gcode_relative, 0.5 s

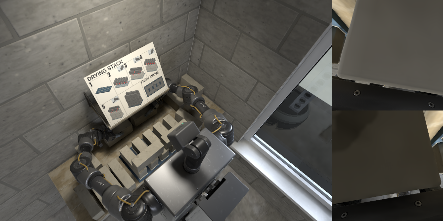R 641 -207 770, 4 84 -54, -100 5 -1, 74. L 631 16 770, -2 -84 -54, 100 -2 0, 74. Base. Camera -63 297 2068, 38 -41 -83, -67 -74 5

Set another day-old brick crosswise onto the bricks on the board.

T1 G91 G1 X-0.2 Y0.1 Z-0.4 A0.0 B0.0 C0.0 S33.9
T2 G91 G1 X0.0 Y-0.2 Z-0.3 A0.0 B0.0 C0.0 S33.9
